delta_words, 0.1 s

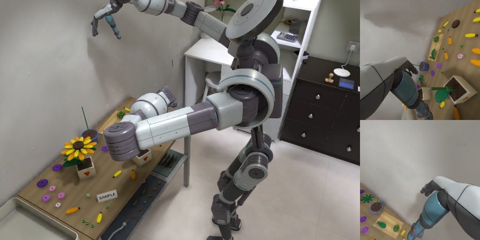R -394 638 1474, 0 100 0, -95 0 31, 119, tips 21 -14 152, 30 130 154, 6 130 155. L -228 1014 1161, -40 84 -38, 69 0 -73, 85, tips 22 14 152, 22 -129 153, 8 -54 93. Base. Camera 1271, 0 64 77, 100 0 0

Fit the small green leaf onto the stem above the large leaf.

R right 0t500500500i500500500 L left 1 up 4 away 1 tipaway 1 cw 1 close 5t499497501i499509502m500500500 B500500500
